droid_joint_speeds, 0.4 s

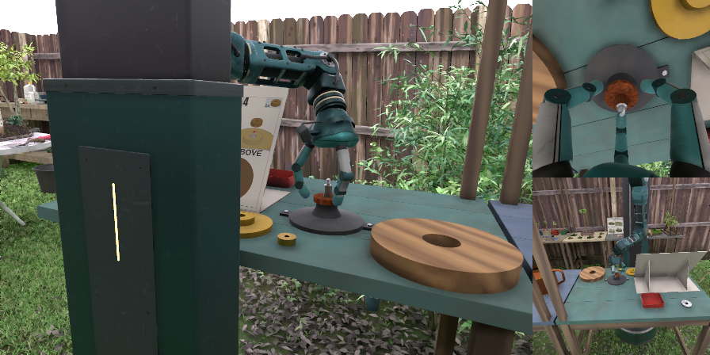R joints 36 -16 103 -39 -95 -80, 190 -165 61, 0 0 -100, 73 69 0, 64, tips 0 -39 153, 36 21 153, -36 21 153. Torso joints 843. Base. Camera -475 -343 239, 88 41 -22, 43 -90 3

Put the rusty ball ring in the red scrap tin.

[0.00, 0.00, -0.03, 0.00, 0.02, 0.02, 0.77, 0.000, 0.017, -0.004, -0.019, -0.012, -0.006, 0.020, -0.009, -0.005, 0.000, 0.000, 0.000, -0.002]
